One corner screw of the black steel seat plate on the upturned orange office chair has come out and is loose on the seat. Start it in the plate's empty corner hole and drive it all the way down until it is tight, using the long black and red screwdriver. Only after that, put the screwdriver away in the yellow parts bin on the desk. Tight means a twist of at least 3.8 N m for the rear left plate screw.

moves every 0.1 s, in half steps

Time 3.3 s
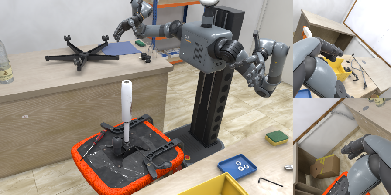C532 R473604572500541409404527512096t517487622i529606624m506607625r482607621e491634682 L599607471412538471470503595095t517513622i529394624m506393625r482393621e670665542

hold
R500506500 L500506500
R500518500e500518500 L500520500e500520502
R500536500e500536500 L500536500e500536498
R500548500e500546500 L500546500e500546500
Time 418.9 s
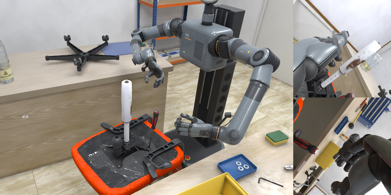C532 R511656530465515408591528470031t517524623i526571624m506570624r485571621e487638667 L547664468446500584584500554000t566405580i527419605m506415611r484421605e627600483

R486488444472488569500e480478451
R491486443471486577500e478472447
R495484443470486587500e478468445
R498482445469486593500e479464441
R506482450468484599500e483456438
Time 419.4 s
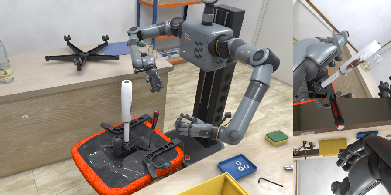C532 R510651516482469407558573465031t517524623i526571624m506570624r485571621e482631652 L547665468446500584584500554000t566405580i527419605m506415611r484421605e627600483

R511482455468484603500e487454436
R513484461467486607500e491450439
R518486468467484609500e495448441
R519490476467484607500e498446445
R520492482468484603500e502446450
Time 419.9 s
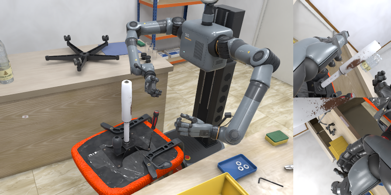C532 R517647507547452426477574437031t517524623i526571624m506570624r485571621e480617635 L547665468446500584584500554000t566405580i527419605m506415611r484421605e627600483

R520496488468484597500e506450452
R517498494469486591500e509450457
R512502499470486583500e511454461
R508504501473486573500e512458465
R504502502477488562500e511464473
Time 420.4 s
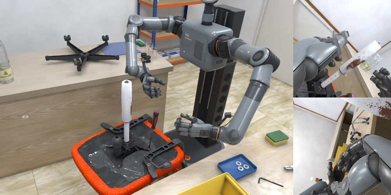C532 R522648507582485445449521417031t517524623i526571624m506570624r485571621e482604624 L547665468446500584584500554000t566405580i527419605m506415611r484421605e626600483

R502502504482492550500e508474483
R502502504486494537500e508478487
R502500502491496521500
R500500500497498510500
hold
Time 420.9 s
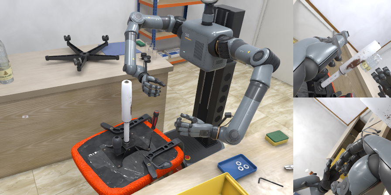C532 R522649507586500450450500414031t517524623i526571624m506570624r485571621e484600621 L547664468446500584584500554000t566405580i527419605m506415611r484421605e627600483

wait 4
R502498502
hold
hold
hold
Rt501500500i500501501
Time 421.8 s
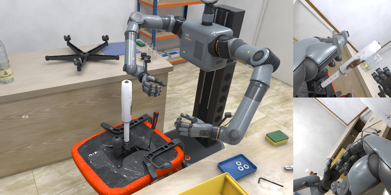C532 R523649508586500450450500414031t517524623i526571624m506570624r485571621e484599621 L547664468446500584584500554000t566405580i527419605m506415611r484421605e627600483

Rt517507500i501512501m500506502r500501501
Rt542526492i504537496m500529504r499514503
Rt550546476i506558482m500553498r497536500
Rt534559461i506553477m500564483r495556488
Rt502557458i504536476m500548478r495551480
